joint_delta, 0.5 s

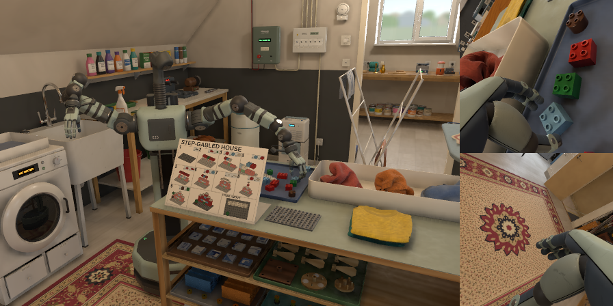R joints 170 59 50 103 83 -19 -53, 436 -355 291, 0 0 -100, 100 0 0, 81, tips 13 -10 103, 18 89 104, 3 90 105, -11 90 102. L joints 128 40 -40 63 -23 -18 -3, 493 663 38, -2 0 -100, -85 -53 1, 44, tips 12 -11 104, 20 -67 106, 6 -68 105, -8 -34 55. Torso joints 646. Base. Camera 2085 174 701, -94 10 -31, 11 99 -2

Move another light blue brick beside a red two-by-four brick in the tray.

L580534417520542484535501t500500500i500499500m500500500r500500501 B500500500
